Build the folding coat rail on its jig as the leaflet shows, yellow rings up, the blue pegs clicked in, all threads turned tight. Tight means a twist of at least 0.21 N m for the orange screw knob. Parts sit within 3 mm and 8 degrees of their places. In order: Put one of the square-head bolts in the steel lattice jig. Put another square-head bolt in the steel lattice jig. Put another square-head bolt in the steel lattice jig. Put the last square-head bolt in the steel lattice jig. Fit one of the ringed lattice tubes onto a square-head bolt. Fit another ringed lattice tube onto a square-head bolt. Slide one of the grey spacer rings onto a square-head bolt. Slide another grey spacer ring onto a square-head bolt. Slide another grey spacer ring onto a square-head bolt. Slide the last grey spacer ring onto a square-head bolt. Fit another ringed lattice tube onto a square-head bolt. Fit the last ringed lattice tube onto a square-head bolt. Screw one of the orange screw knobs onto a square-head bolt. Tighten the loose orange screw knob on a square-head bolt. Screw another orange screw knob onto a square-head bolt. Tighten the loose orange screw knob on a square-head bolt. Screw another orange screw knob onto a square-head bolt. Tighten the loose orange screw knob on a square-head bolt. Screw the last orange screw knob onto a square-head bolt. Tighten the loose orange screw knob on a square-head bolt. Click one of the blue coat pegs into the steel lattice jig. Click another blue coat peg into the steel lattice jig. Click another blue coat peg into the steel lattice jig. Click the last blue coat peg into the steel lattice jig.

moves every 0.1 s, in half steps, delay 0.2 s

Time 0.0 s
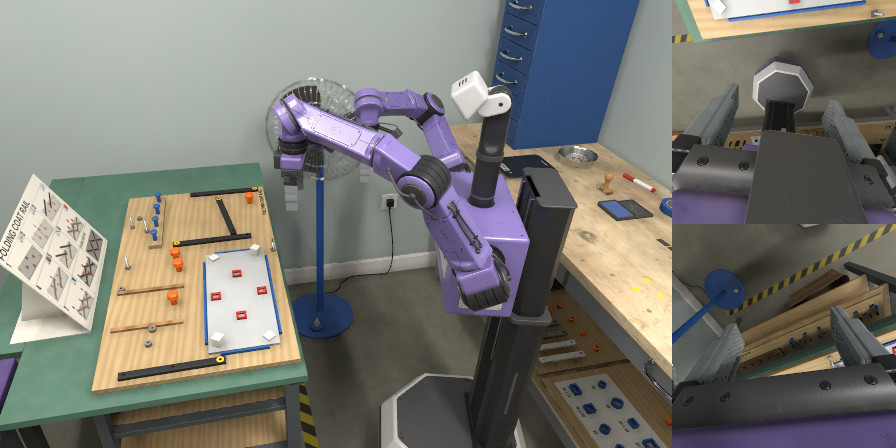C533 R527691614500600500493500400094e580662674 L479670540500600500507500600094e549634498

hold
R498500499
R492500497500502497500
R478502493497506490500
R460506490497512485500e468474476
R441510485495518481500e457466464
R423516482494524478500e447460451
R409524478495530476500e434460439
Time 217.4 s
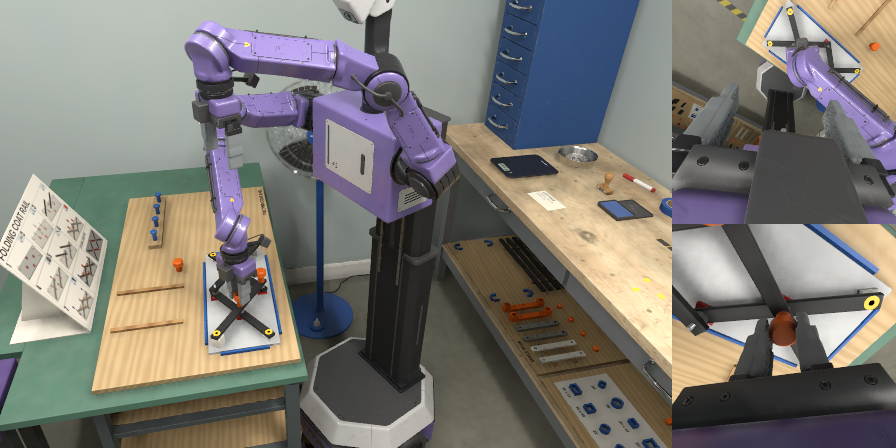C533 R444732517500600500572500431028e431634588 L446624501500600500439500579094e527588516

R502502501500642500500
R502502501498644499500
R503502500500644497500e505494496
R503502500500644497500
R503502500501642498500
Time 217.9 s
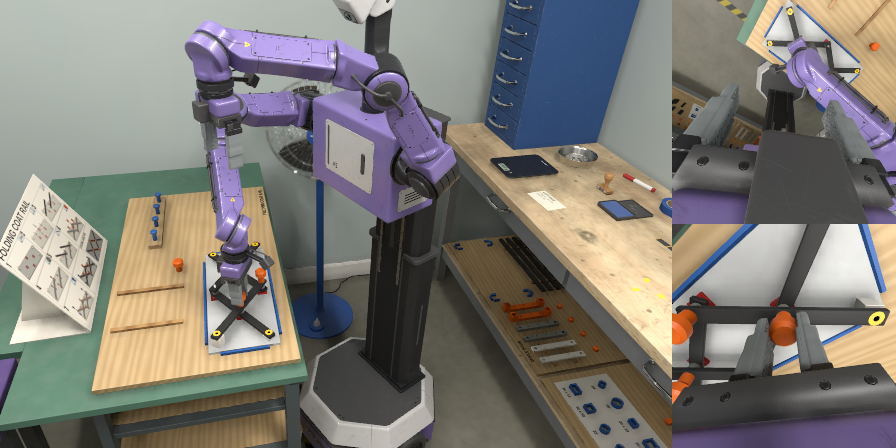C533 R443732517499600500470499405028e432633588 L446624501500600500439500579094e527588516

R503502500500642500500
R503502500500644500500
R503502500498644499500
R501502498498644499500e506492495
R501502498498642499500
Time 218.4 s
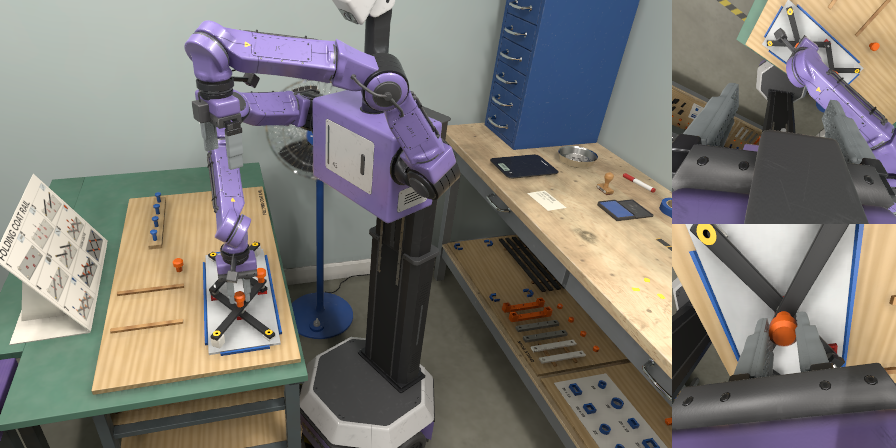C533 R443732517499600500401499485028e434631587 L446623501500600500439500579094e527588517

R501502498498642499500
R501502498498642499500e509490495
R501502498498644499500
R501502498498644499500
R501502498498644499500
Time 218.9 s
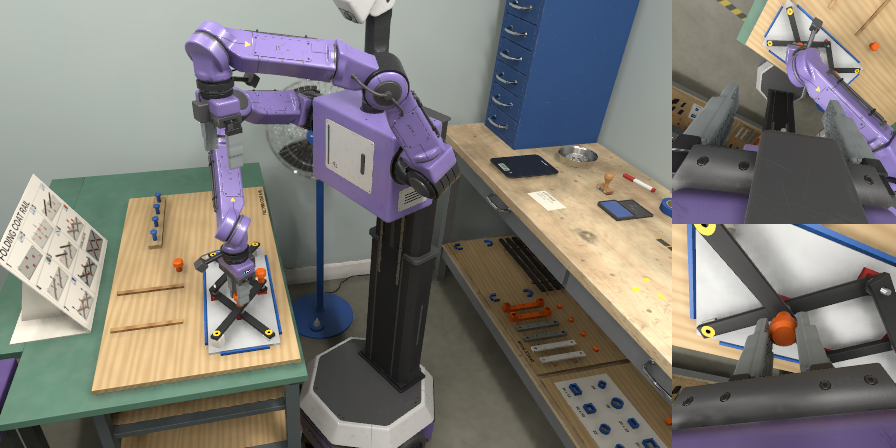C533 R443732517499600500443500582028e435629586 L446623501500600500439500579094e527588516

R501502498498642499500e513488490
R501502498498642499500
R501502498500642500500
R501502498500644500500
R501502498500644500500e523484487
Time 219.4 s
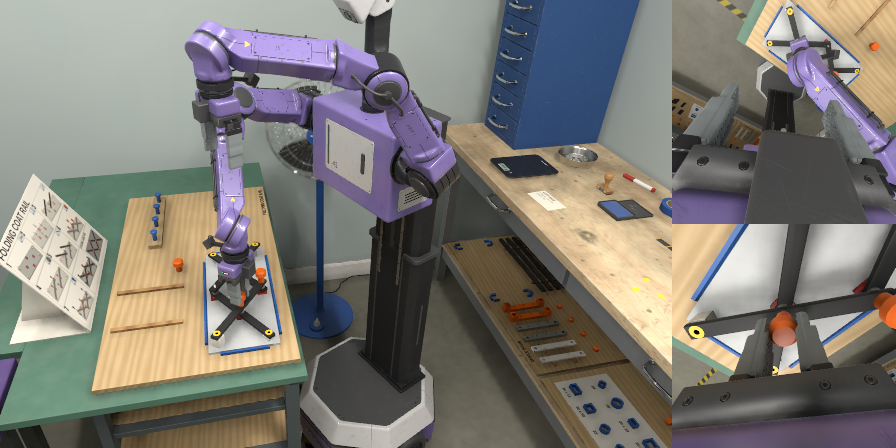C533 R444732517500600500549500587028e438626584 L446623501500600500439500579094e527588517

R501502498500636500500
R501502498500594500500
hold
hold
R500502500
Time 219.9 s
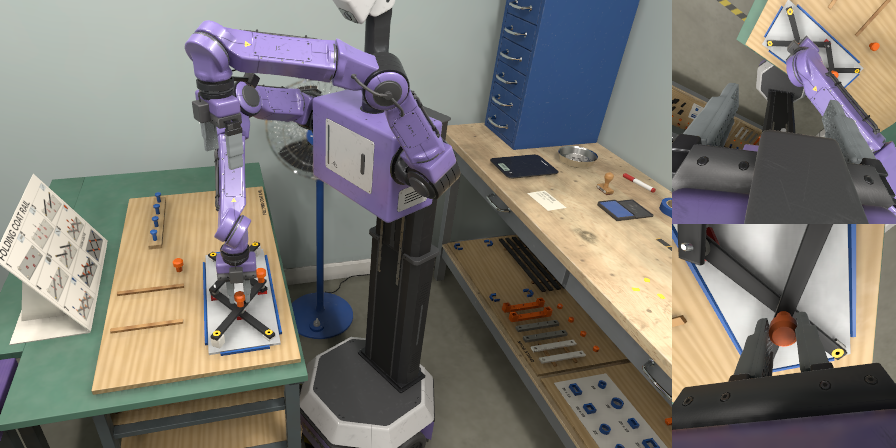C533 R444732517500600500599500511028e442623581 L447623501500600500439500579094e527588516

hold
R500502500498492499511
R500502500500450500500
R500500500500402500500
R500498500500368500500
R500498500500358500500
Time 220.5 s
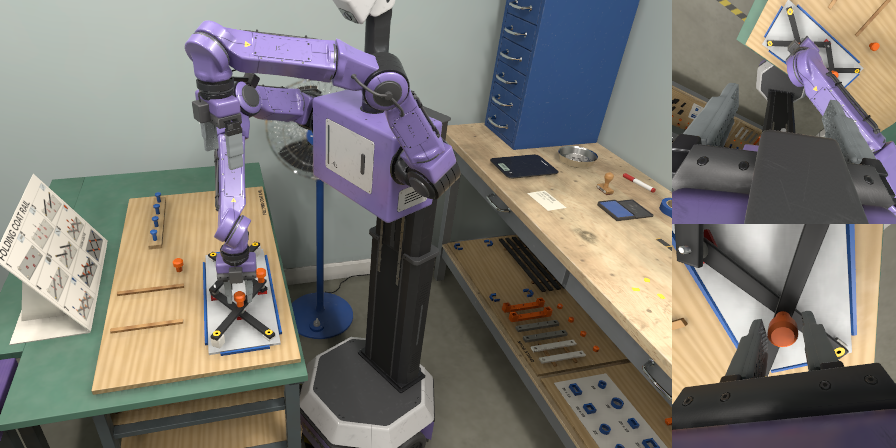C533 R444732517500600500599500511039e442624582 L446623501500600500439500579094e527588516

R500500500500358500500e485512509
R500500500500358500500
R501500498500358500500
R500500500500356500500
R500500500500358500500
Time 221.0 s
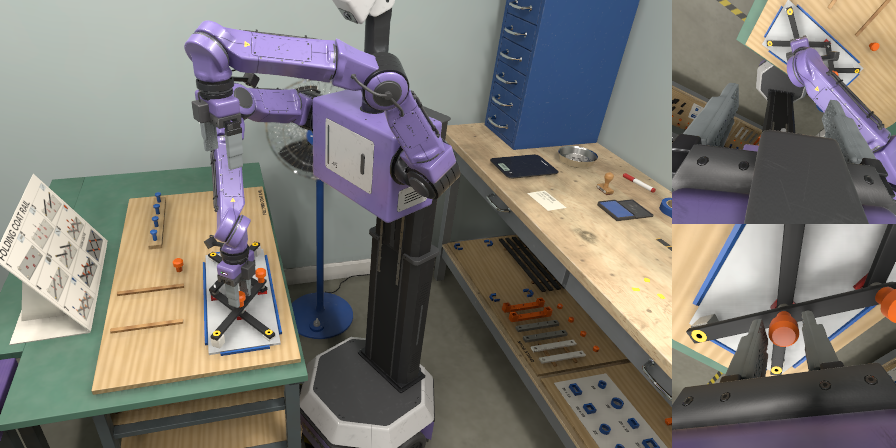C533 R444732517500600500533500594039e438627584 L446623501500600500439500579094e527588516

R499500502500358500500e491510505
R500500500500358500500
R500498500500356500500
R500500500500356500500
R500500500500356500500e495506504
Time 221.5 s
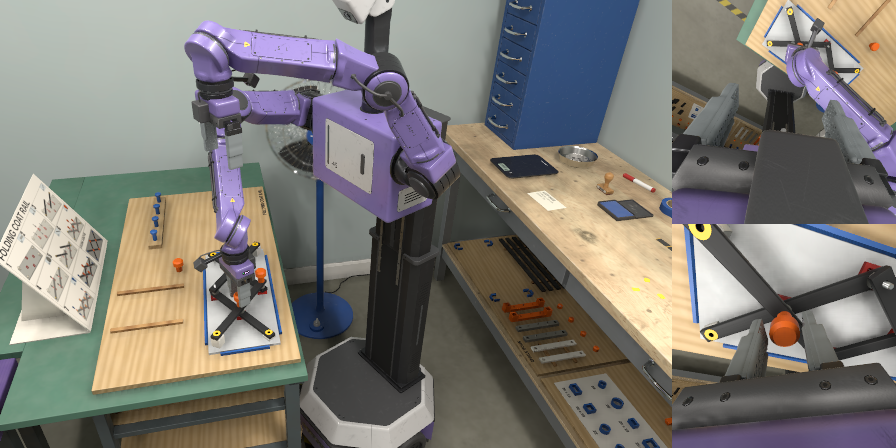C533 R444732517500600500430500572039e435630586 L446624501500600500439500579094e527588516

R500500500500358500500
R500500500500358500500
R500500500500358500500
R500500500500356500500
R500500500500356500500
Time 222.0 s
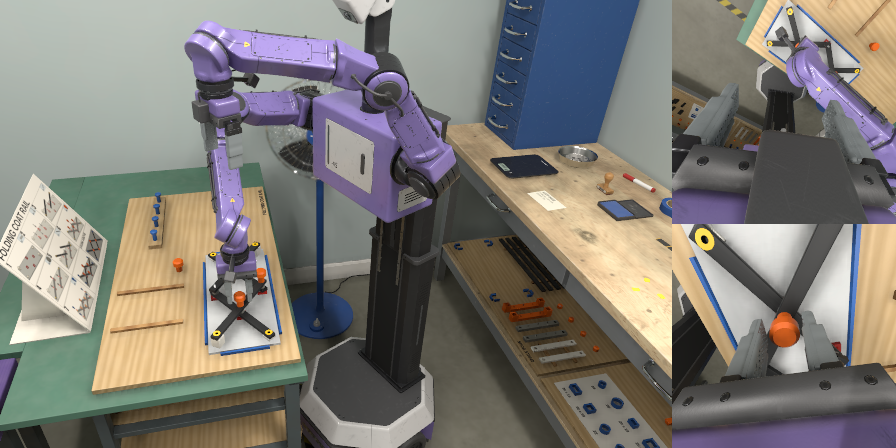C533 R444732517500600500405500469039e433632587 L446624501500600500439500579094e527588516

R500500500500356500500e497506500
R500500500500358500500
R500498500500358500500
R502500501500358500500
R500500500502356501500
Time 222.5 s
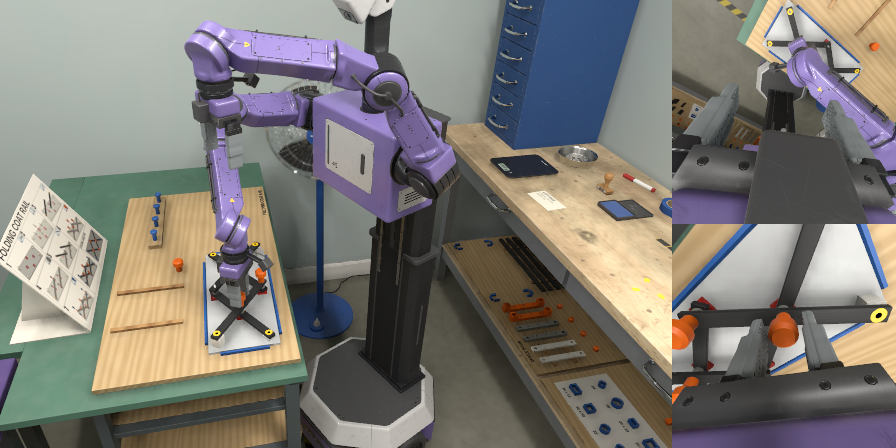C533 R443732517500600500487500401039e432633588 L446624501500600500439500579094e527588516

R500500500502356501500e501502498
R500500500500364500500
R502500501500408500500
R500500500500462500461
R500500500500538500500
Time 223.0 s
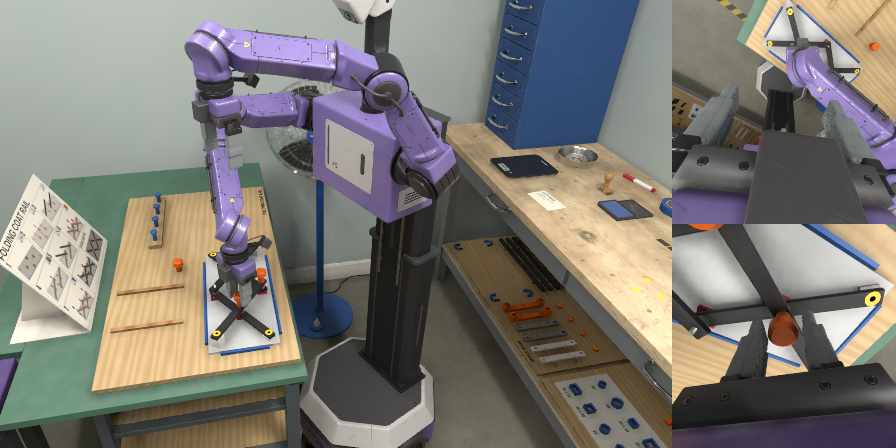C533 R444732517500600500583500443039e431634588 L446624501500600500439500579094e527588516

R500500500500596500500
R500502500500632500500e505492496
R500502500500642500500
R500502500500642500500
R502502501500642500500
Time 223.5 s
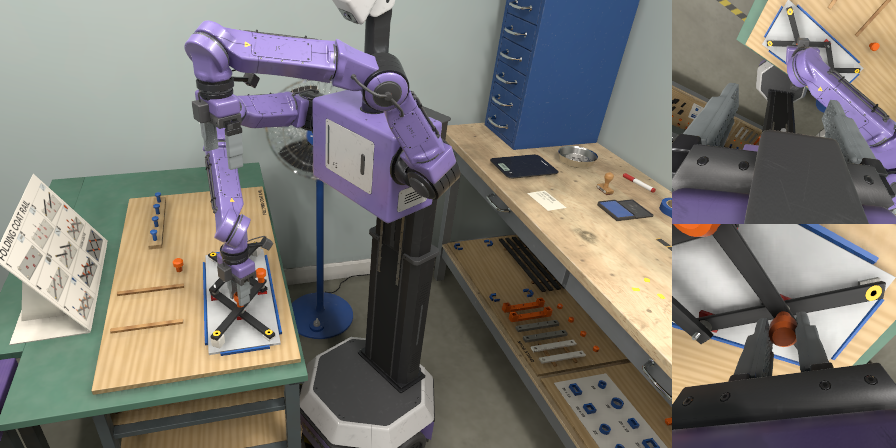C533 R444732517500600500564500423028e431634588 L446624501500600500439500579094e527588516

R502502501500642500500
R502502501500644497500e505496494
R503502500500644497500
R503502500498644499500
R503502500500642500500
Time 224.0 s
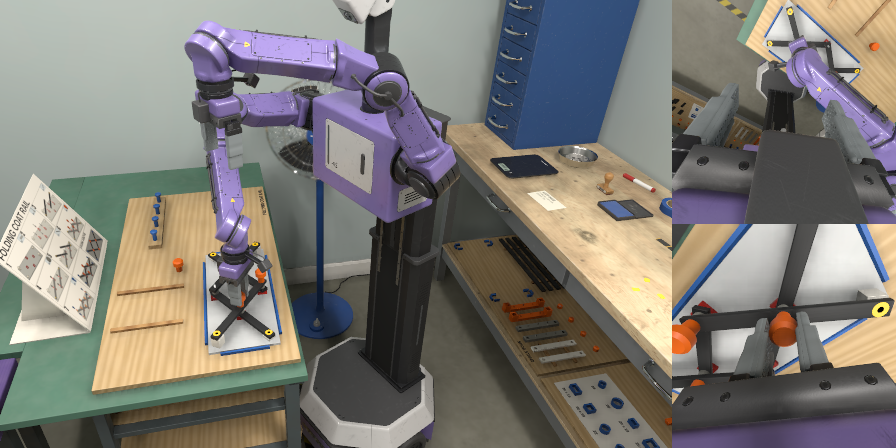C533 R443732517499600500470500405028e432633587 L446624501500600500439500579094e527588516

R503502500498642499500
R501502498500644497500e506494495
R501502498498644499500
R501502498498644499500
R503502500500642500500
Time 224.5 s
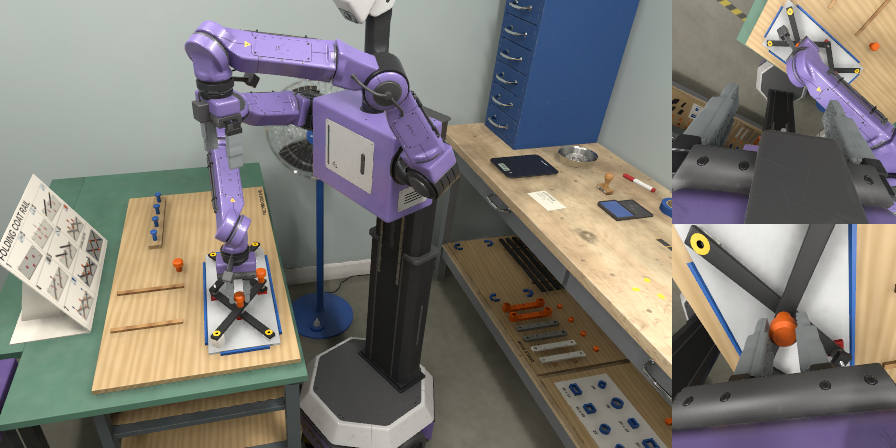C533 R443732517499600500401499485028e433631587 L446623501500600500439500579094e527588516

R501502498498642499500
R501502498498642499500e510488493
R501502498498644499500
R501502498498644499500
R502502497500644500500
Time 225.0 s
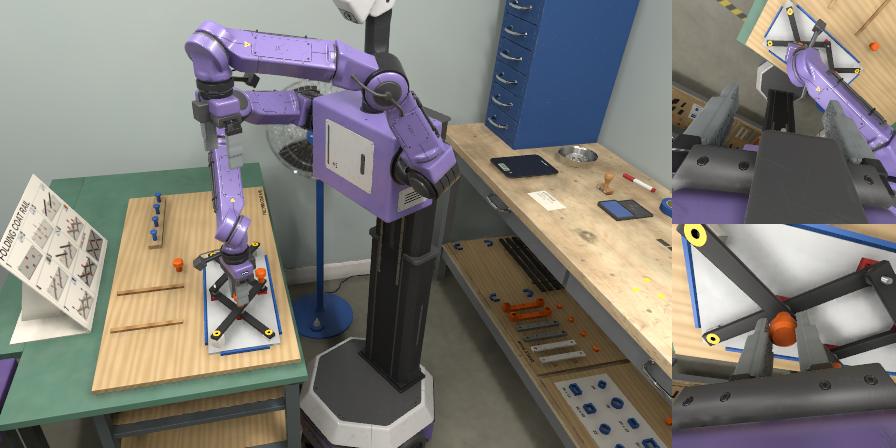C533 R443732517500600500452500588028e435629585 L446623501500600500439500579094e527588516

R501502498500642500500
R501502498500642500500e516488489
R501502498498642499500
R501502498497644500500
R501502498499636502500
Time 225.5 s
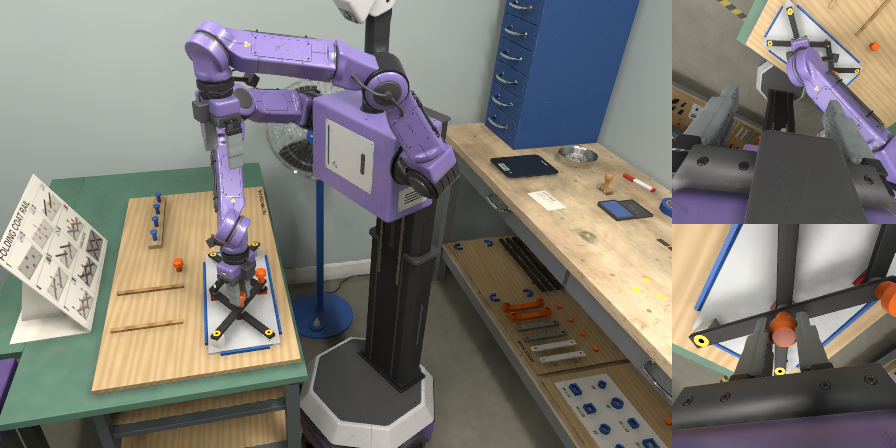C533 R444732517500600501558500581028e438627583 L446623501500600500439500579094e527588516

R501502498500594500500
R500502497500546500500
hold
hold
hold
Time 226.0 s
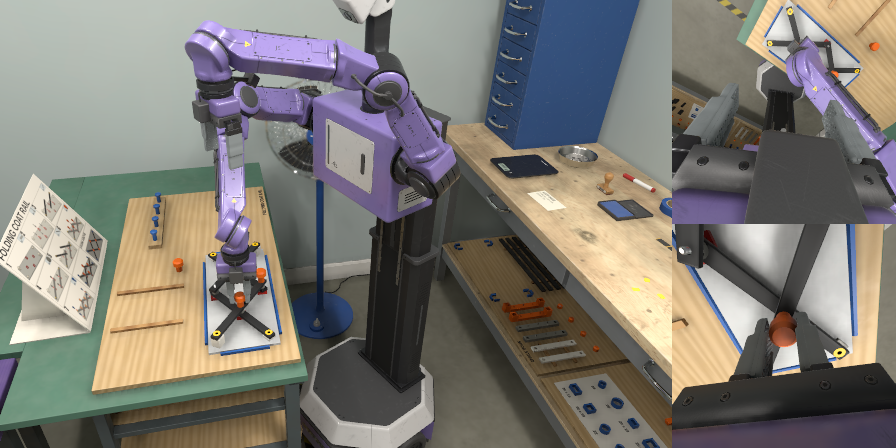C533 R444732517500600500600500510028e441624582 L446623501500600500439500579094e527588516

R500502500498450499511e496502502
R500500500498400499500
R500500500500364500500
R500498500500358500500
R500500500500356500500
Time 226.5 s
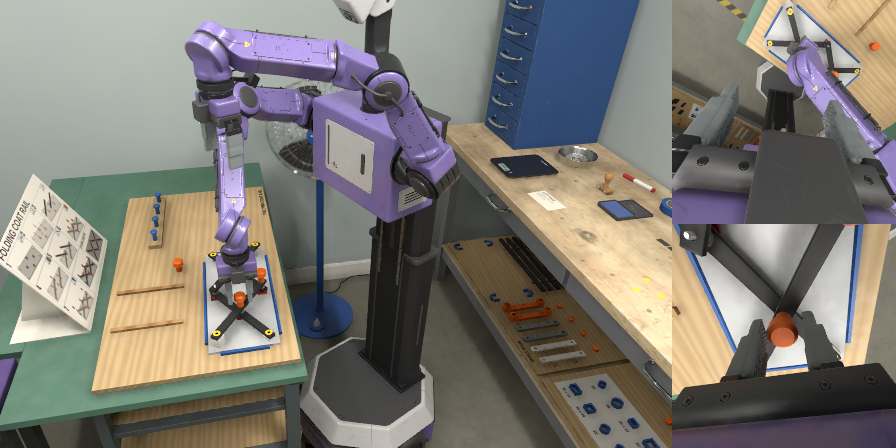C533 R444733517500600500594500534039e441625582 L447624501500600500439500579094e527588516

R498498499500358500500
R500500500500358500500e490510507
R500500500500358500500
R500500500500356500500
R500500500500356500500
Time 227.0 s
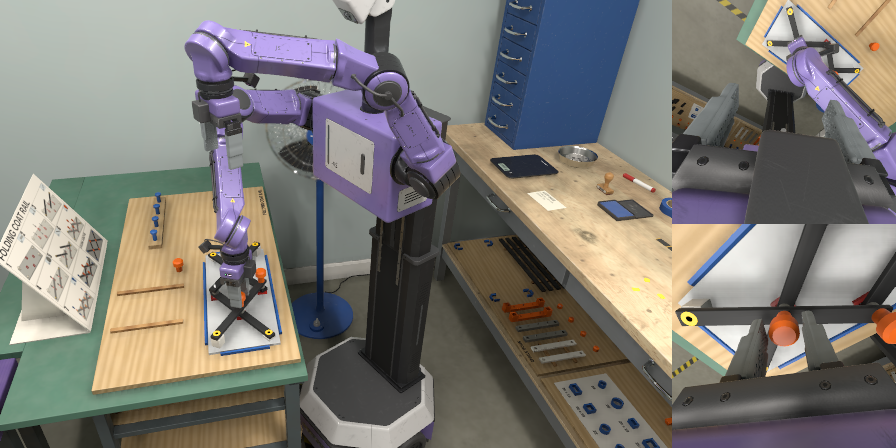C533 R444732517500600500512500599039e436628585 L446623501500600500439500579094e527588516

R500500500500356500500
R500500500500358500500e494506505
R500500500500358500500
R500500500500358500500
R500500500500356500500
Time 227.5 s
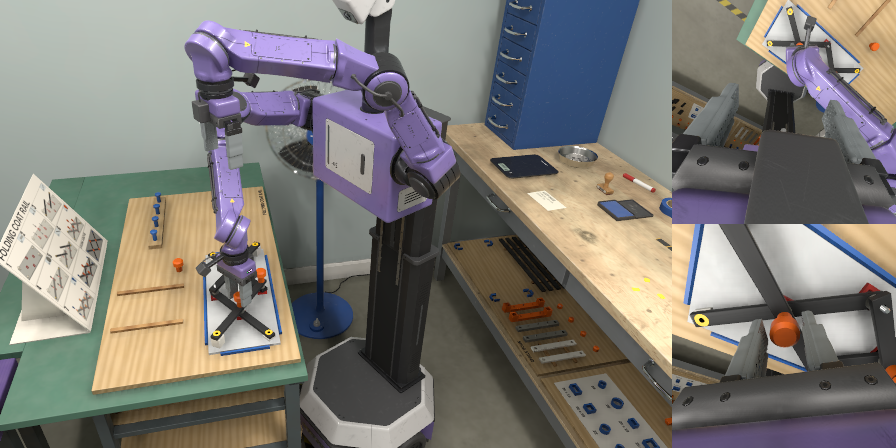C533 R444732517500600500416500554039e434631586 L446624501500600500439500579094e527588516

R500500500500356500500
R500500500500358500500e496504505
R500500500500358500500
R500500500500358500500
R502500501500356500500
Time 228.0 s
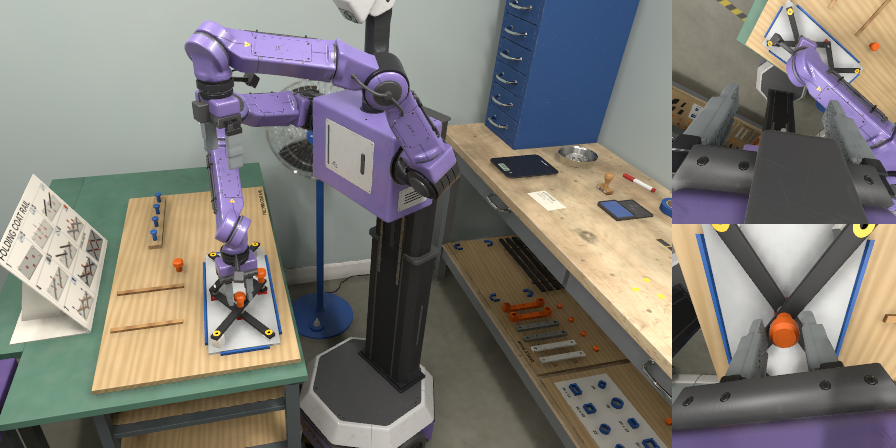C533 R444732517500600500414500448039e433633587 L446623501500600500439500579094e527588516

R502500501500356500500
R500498500500356500500e498500503
R500500500500358500500
R500500500502358501500
R500500500502358501500
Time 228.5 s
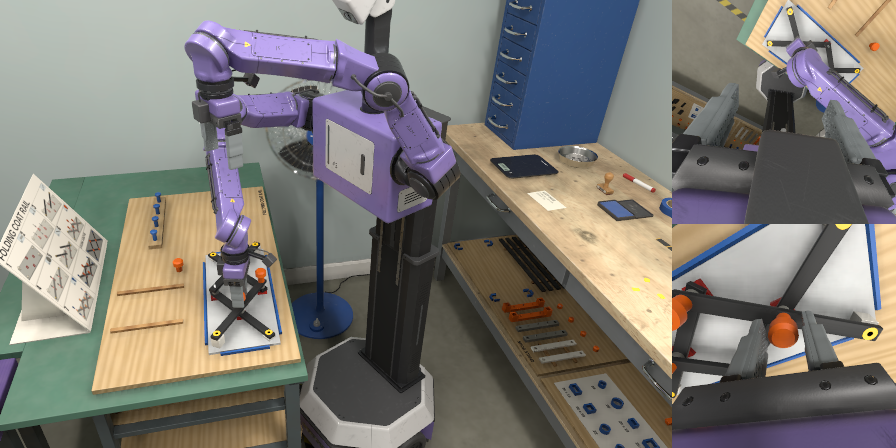C533 R444732517500600499509499400039e432634588 L446624501500600500439500579094e527588516

R500500500502366501500
R500500500500406500500
R500500500500462500461
R500500500500536500500
R500500500500596500500e505492496
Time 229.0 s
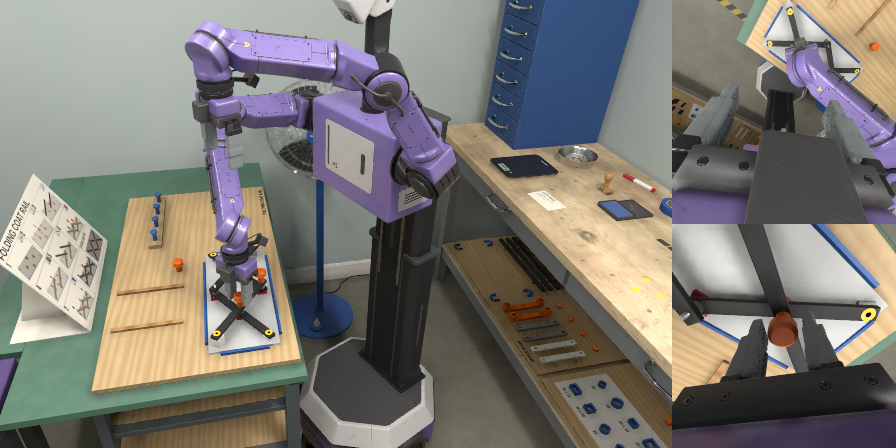C533 R444732517500600500590500456039e431635588 L446624501500600500439500579094e527588516

R502502501500630500500
R502502501500642500500
R502502501500642500500
R502504501500644497500
R502504501500644497500e504498495
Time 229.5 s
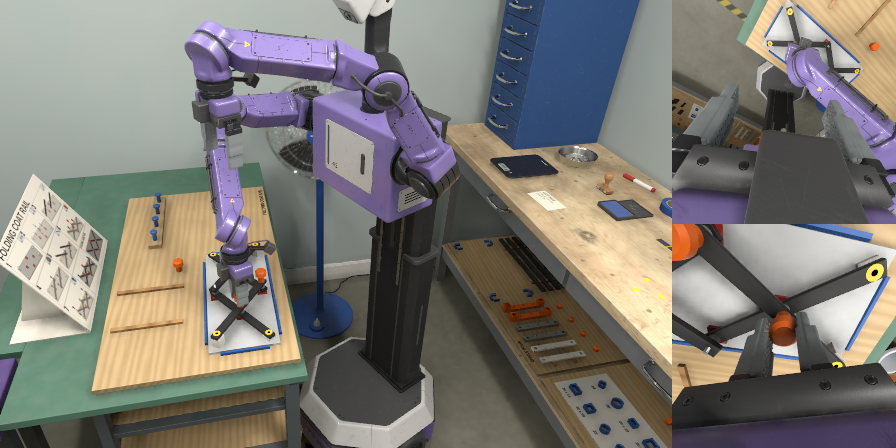C533 R443732517499600500546500411028e432634588 L446624501500600500439500579094e527588516

R503504500500644497500
R503502500500642500500
R503502500500642500500
R503504500498644499500
R503504500498644499500e505494496
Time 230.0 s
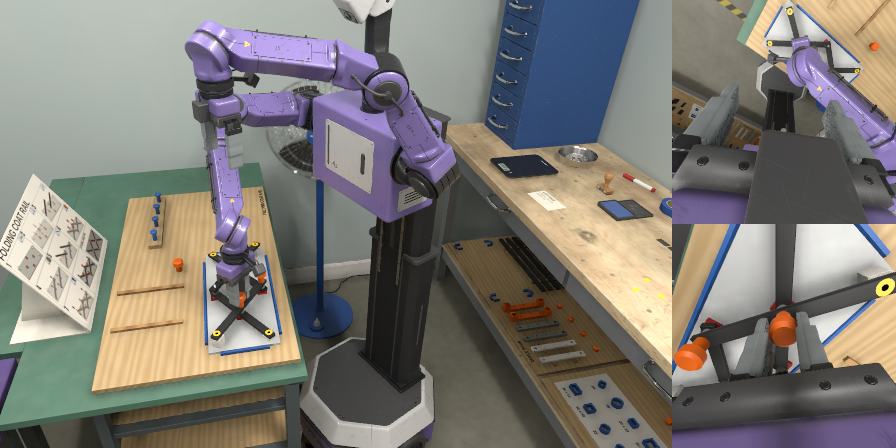C533 R443732517499600500440500420028e433633587 L446623501500600500439500579094e527588516

R503502500498644499500
R501502498498642499500
R501502498498642499500
R501502498498642499500e508492493
R501502498498644499500
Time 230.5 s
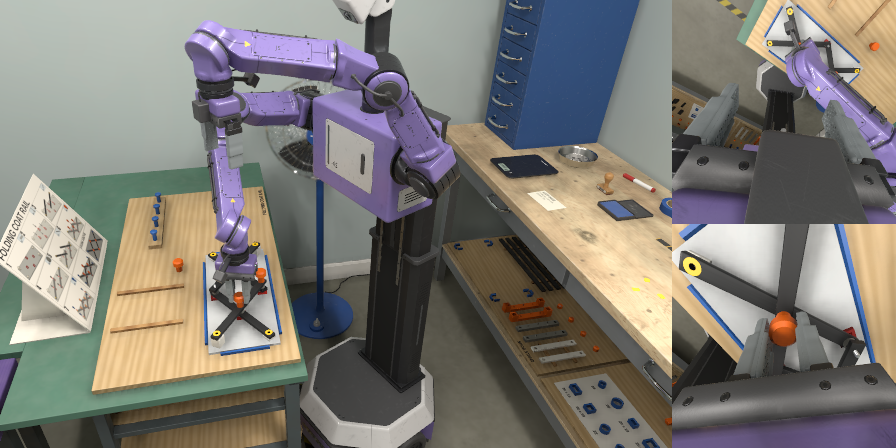C533 R443733517499600500402499519028e434631586 L446623501500600500439500579094e527588516

R501502498498644499500
R502502497498644499500
R501504498498642499500e512488491
R501502498498642499500
R500502497500642500500
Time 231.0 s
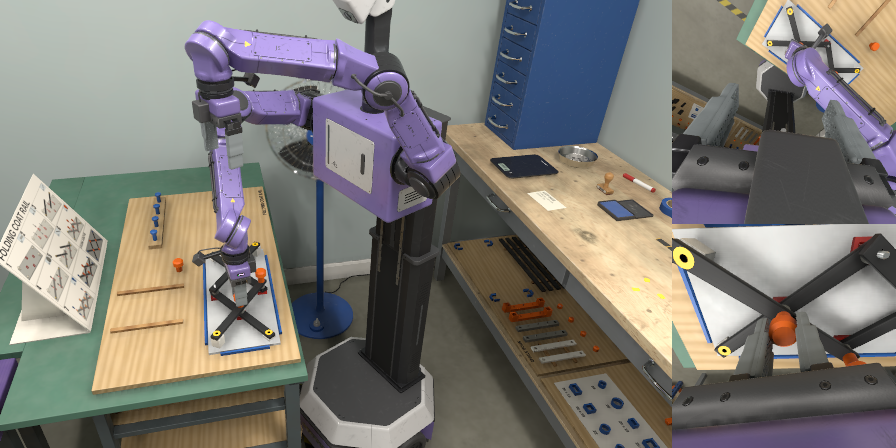C533 R444733517500600500473500596028e435630585 L446623501500600500439500579094e527588517

R500502497500644500500
R500502497500644500500
R501502498499644502500e519486489
R501502498499634502500
R500502500499594502500
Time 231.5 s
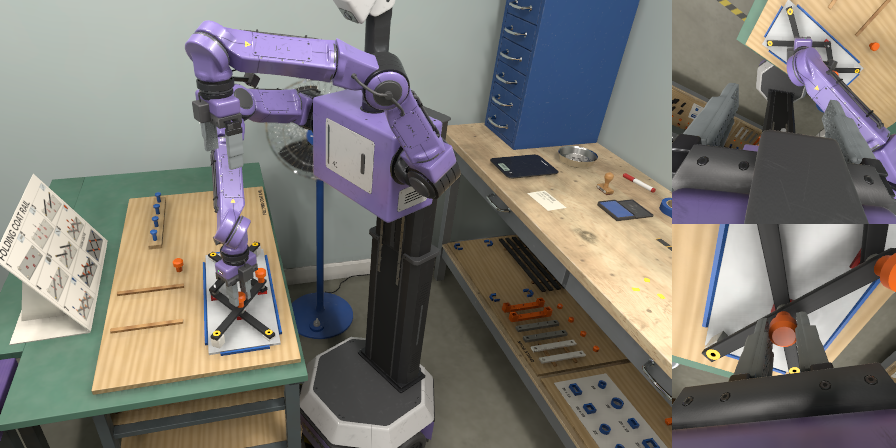C533 R444733517500600500575500566028e438627583 L447623501500600500439500579094e527588516

R500502500498546499500
hold
hold
R500502500500500500500
R500502500500492500511
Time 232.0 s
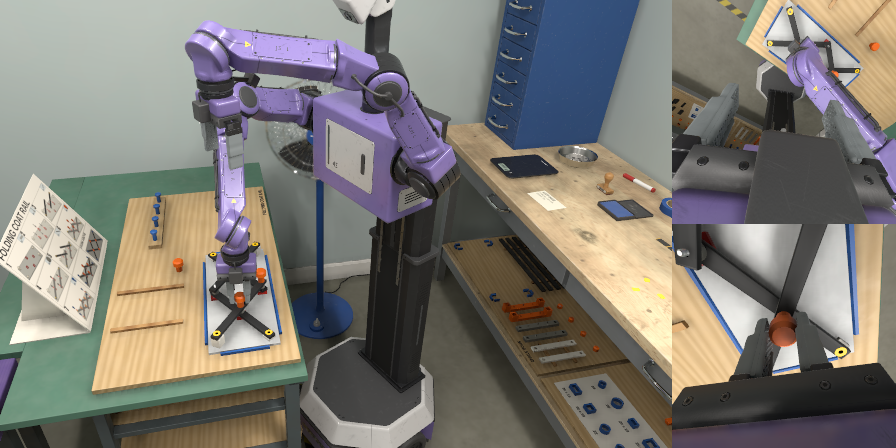C533 R444733517500600500600500509028e441625582 L447623501500600500439500579094e527588516

R500502500500454500500
R500500500500410500500
R500498500500378500500e487510507
R500498500500368500500
R500498500500368500500
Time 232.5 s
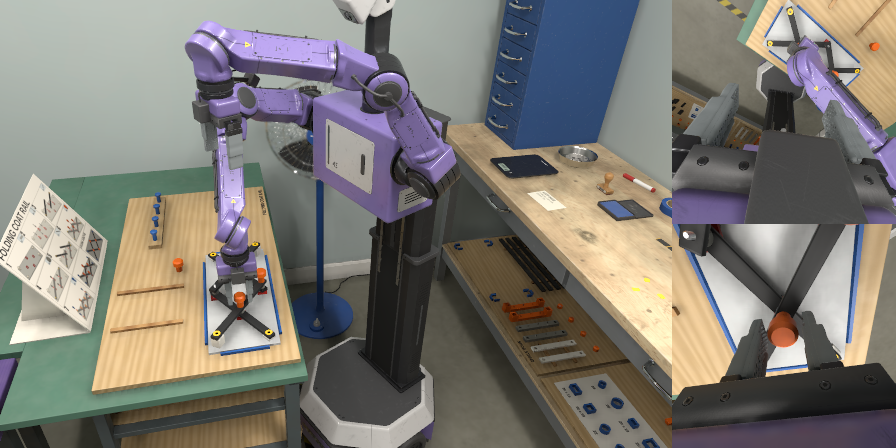C533 R444733517500600500595500532039e439626583 L447624501500600500439500579094e527588517

R500500500500368500500
R500500500500368500500
R498500499500368500500e493510502
R500500500500368500500
R500500500500368500500
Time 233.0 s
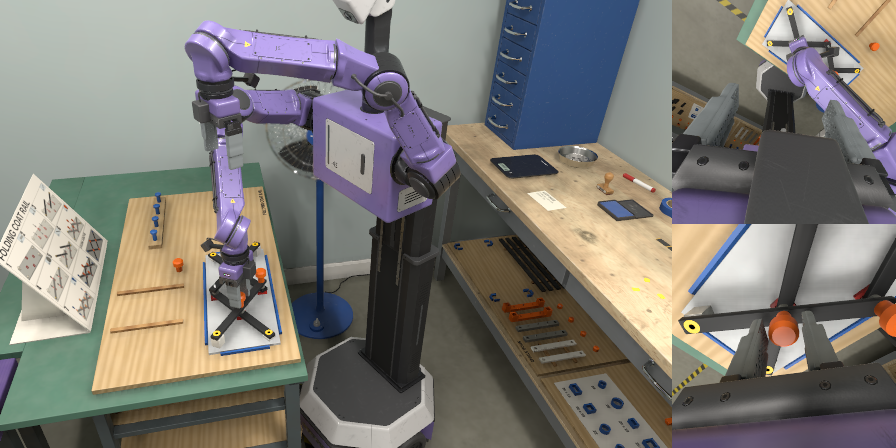C533 R444733517500600500521500598039e436629585 L446624501500600500439500579094e527588516

R502500501500368500500
R500500500499368502500
R500500500500368500500
R500500500500368500500e495506504
R500500500500368500500
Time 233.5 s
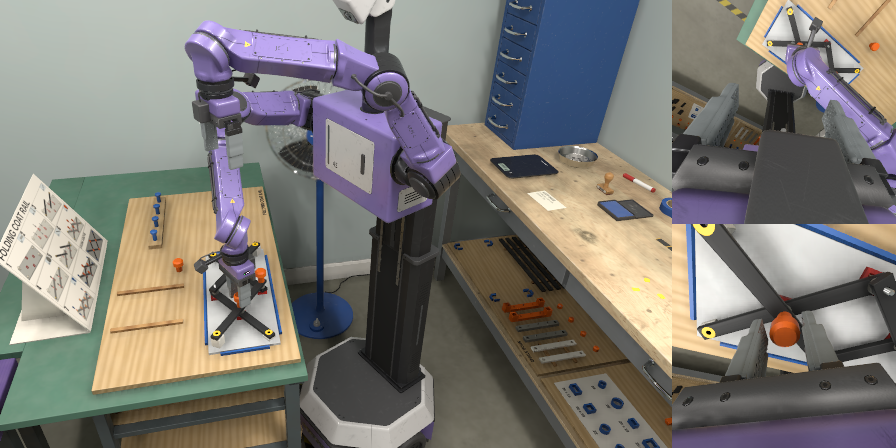C533 R444733517500600500427500569039e434631586 L446623501500600500439500579094e527588516

R500500500500366500500
R500500500500366500500
R500500500500368500500
R500500500500368500500e498502503
R500500500500368500500
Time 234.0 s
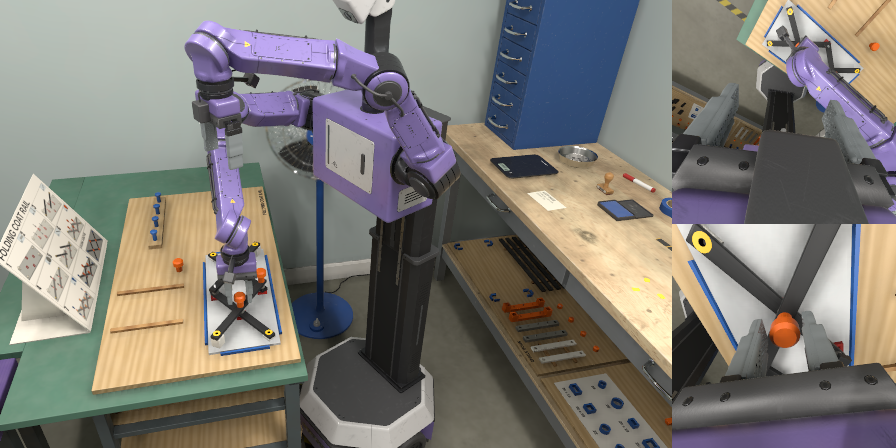C533 R444733517500600500402500482039e433633587 L446624501500600500439500579094e527588516

R500498500500368500500
R502500501500368500500
R500500500500368500500
R500500500500374500500
R500500500502414501500
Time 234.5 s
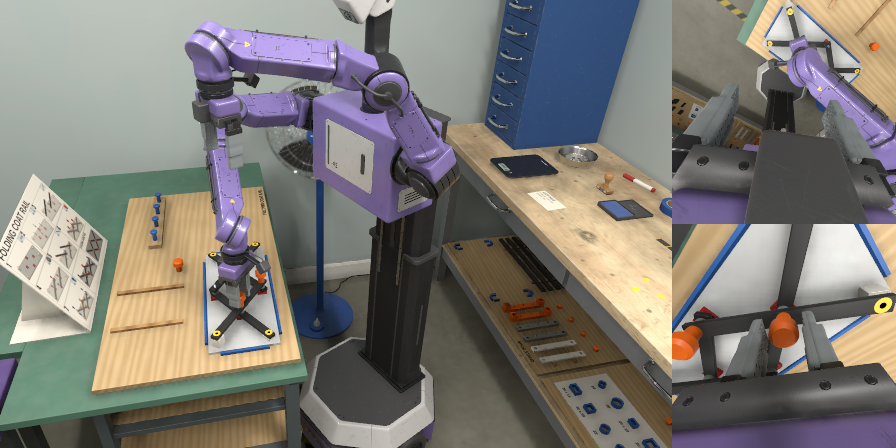C533 R444733517500600500474500403039e432634588 L446623501500600500439500579094e527588516

R500500500502464501461
R500500500500538500500e505492496
R500500500500594500500
R500502500500628500500
R502502501500638500500
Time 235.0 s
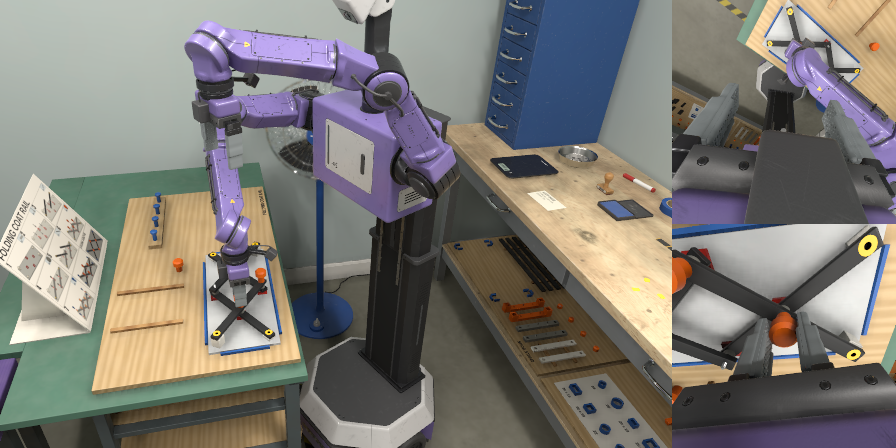C533 R444733517500600500525500403028e431634588 L446624501500600500439500579094e527588516

R502502501500640500500
R502504501498640499500
R503504500500640497500e505494496
R503504500500640497500
R501504498500640497500
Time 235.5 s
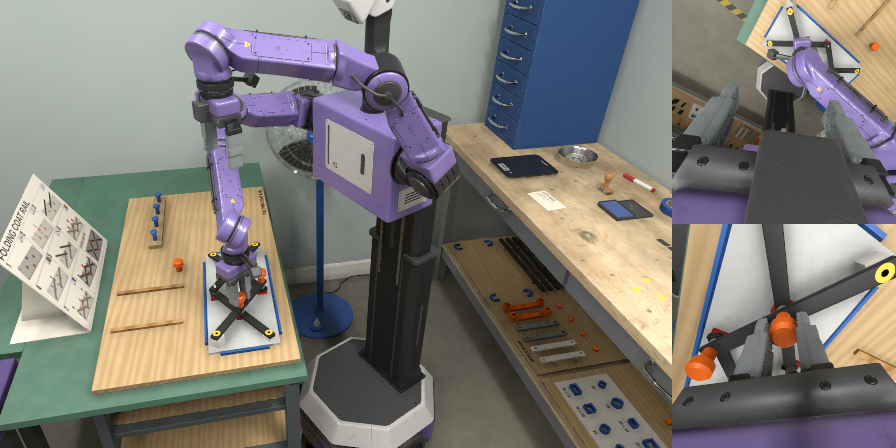C533 R443733517499600500437499422028e432633587 L446623501500600500439500579094e527588516

R501504498501640498500
R501504498500640497500
R501504498500642497500e508490496
R501504498498642499500
R501504498500642500500
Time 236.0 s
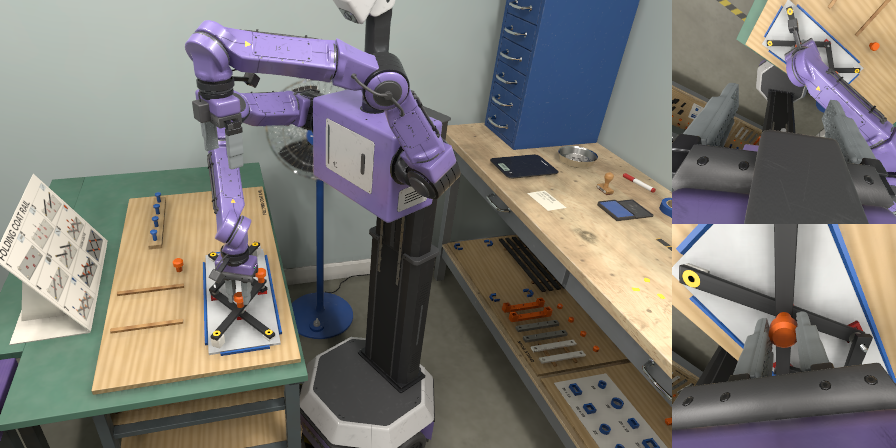C533 R443733517499600500404499530028e434632586 L447623501500600500439500579094e527588517

R503502500500642500500
R503502500500634500500
R503502500498596499500
hold
R501502498501518498500
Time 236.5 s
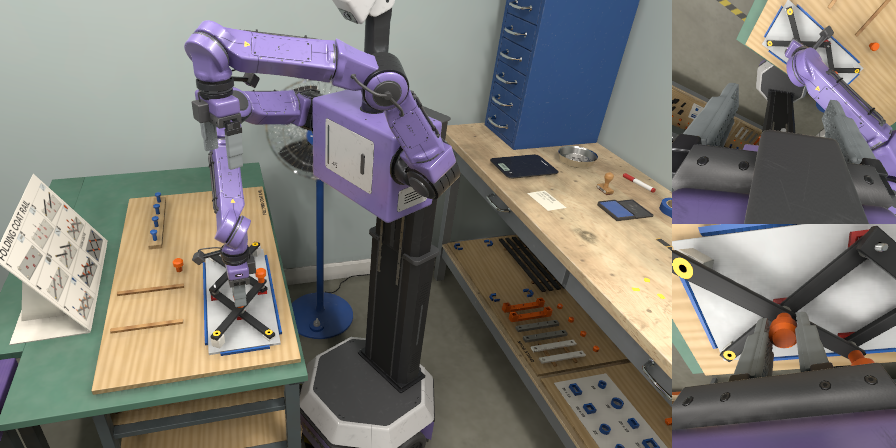C533 R443733517499600500480500598028e435630585 L446623501500600500439500579094e527588516

hold
hold
hold
R501502498500504500516
hold
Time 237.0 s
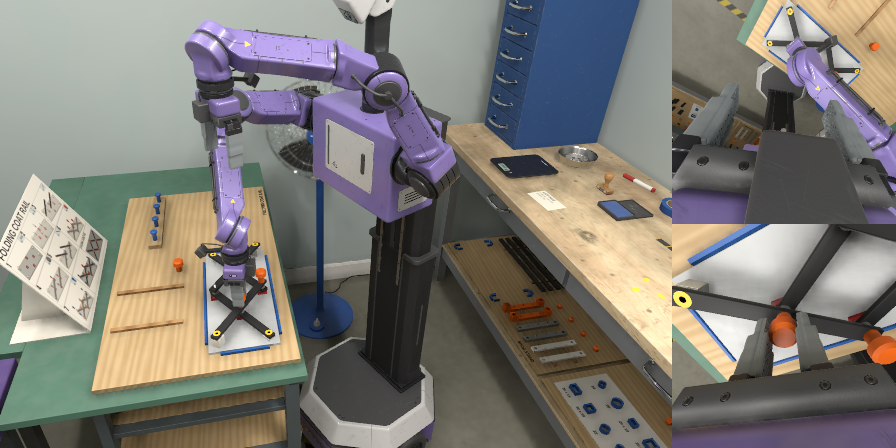C533 R443733517500600500500500600028e436629585 L446623501500600500439500579094e527588516

hold
hold
R500498500
R500490500
R500480500
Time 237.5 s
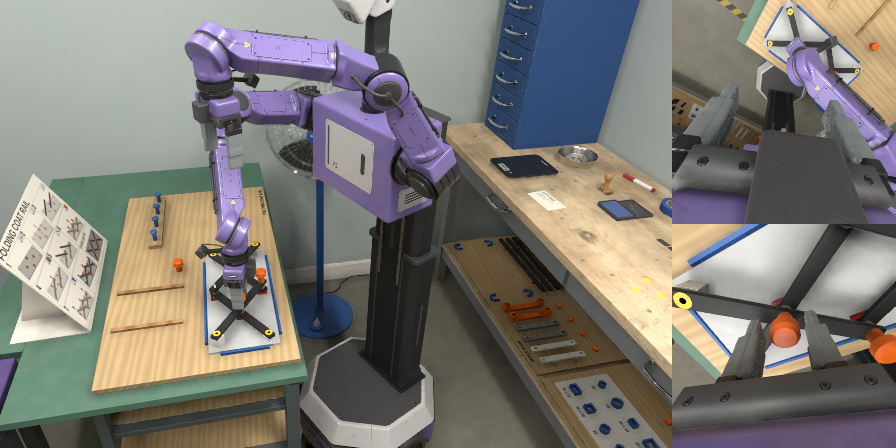C533 R444733517500600500502500600044e436630585 L446624501500600500439500579094e527588516

R500466500
R498454503500496500500
R479446521500474500500
R455448546500446500500
R424464576501418498500e459468577
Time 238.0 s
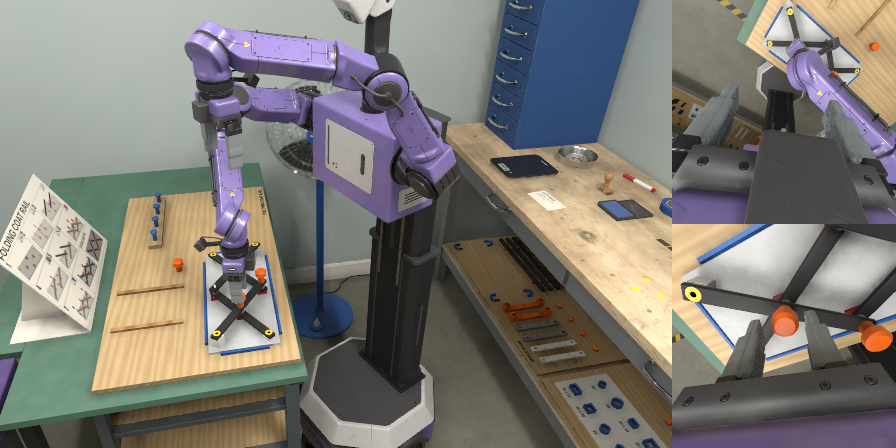C533 R443727517499600500500500600044e436626586 L446624501500600500439500579094e527588516

R401484596501400498500
R389496609501386498500
R385500611500376500500
R383502612502368501500
R385506611502366501500
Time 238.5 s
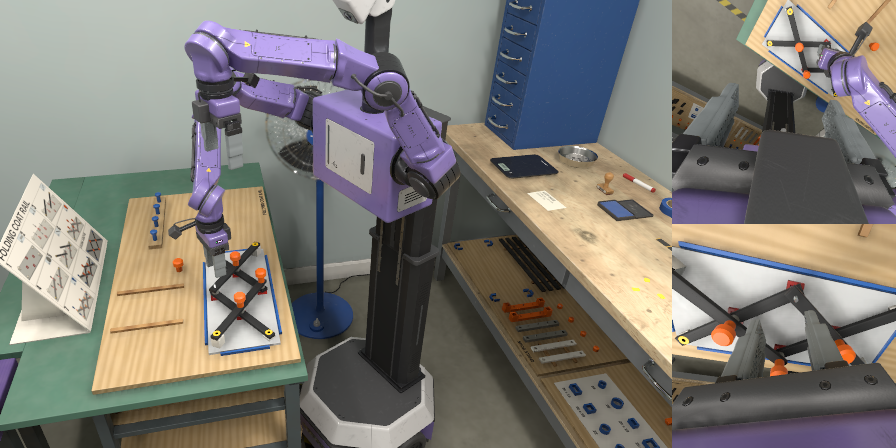C533 R424721535500600500436501577044e426620604 L446624501500600500439500579094e527588516

R388516610502366501500
R390528607502368501500e481522581
R407546592500374500500e485530559
R428558571500384500500
R456562544502400501500
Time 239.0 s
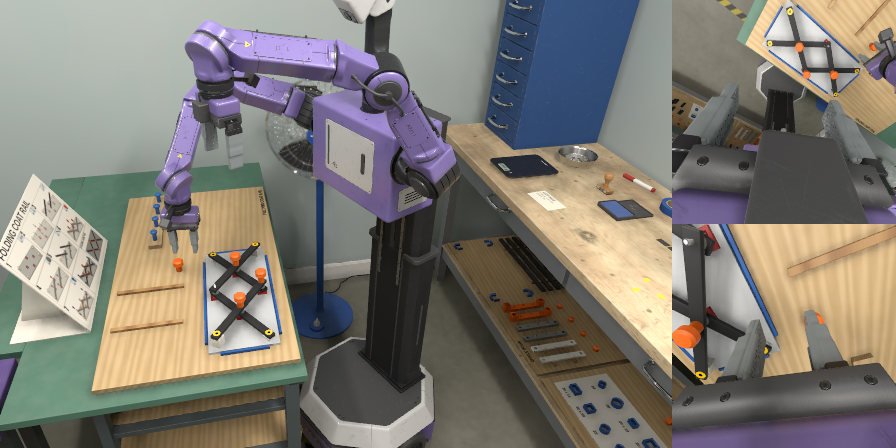C533 R398724560500600500401500485044e419624627 L446623501500600500439500579094e527588516

R476554522502416501500
R492534507502446501500
R497516500
hold
hold
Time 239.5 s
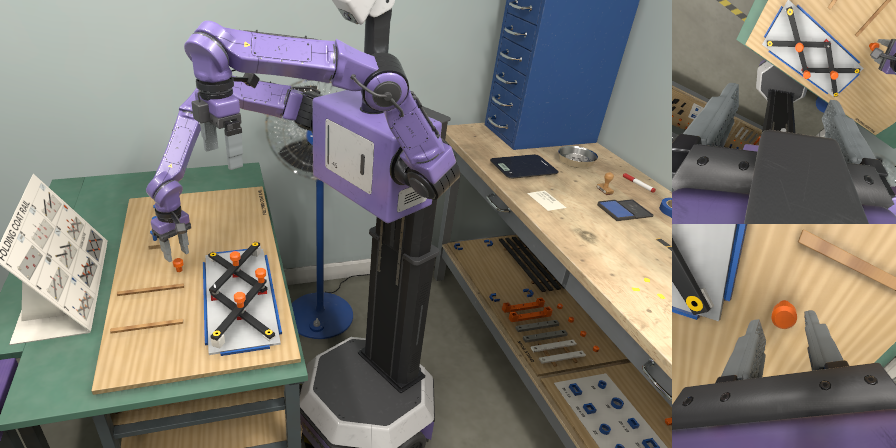C533 R390736568500600500431500428044e416631631 L446624501500600500439500579094e527588516

hold
R501508498
R501518498
R500532500
R500538500
R500534500
